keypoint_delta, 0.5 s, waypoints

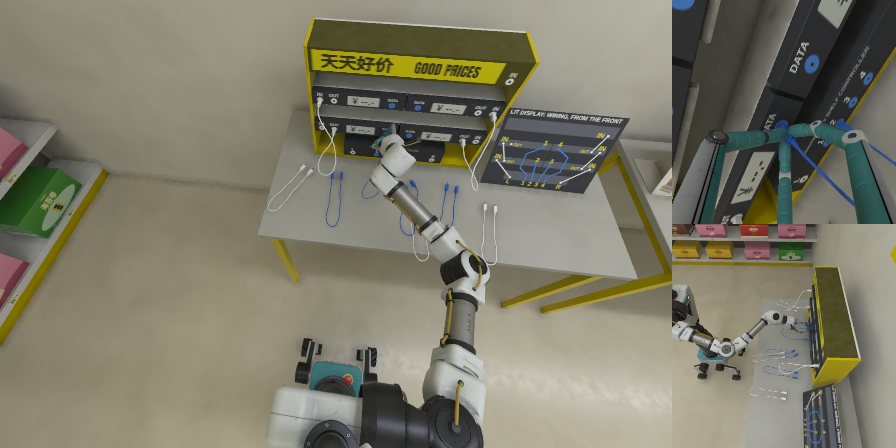R 192 783 782, 3 53 85, -17 84 -52, 4, tips 0 -1 196, 9 7 198, -10 7 199. Base. Camera 960, 0 89 46, 100 0 0

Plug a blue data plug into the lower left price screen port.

R512505503492473516469516491t500509497i463485481m538485480 B500500500
